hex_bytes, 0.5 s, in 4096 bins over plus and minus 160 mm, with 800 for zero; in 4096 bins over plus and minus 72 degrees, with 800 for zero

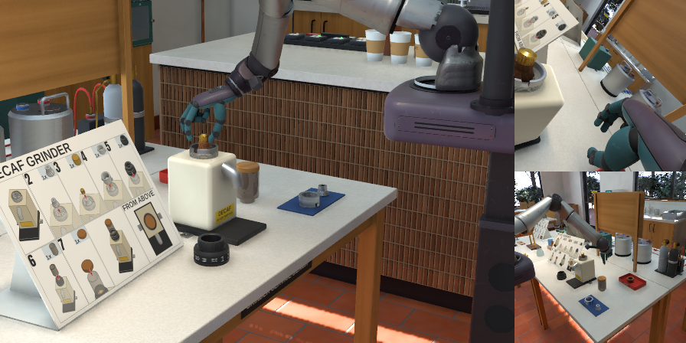R -134 506 1887, -22 97 -3, -96 -22 -17, 34, tips 15 23 124, 24 73 125, 6 70 125, -10 40 66, -21 39 59. Base. Camera 675, 0 30 95, 100 -1 0

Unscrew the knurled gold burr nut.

E319105069128047B7A4B8018237FC7FD7D380180280D7FB80180880780A8017FF800800800
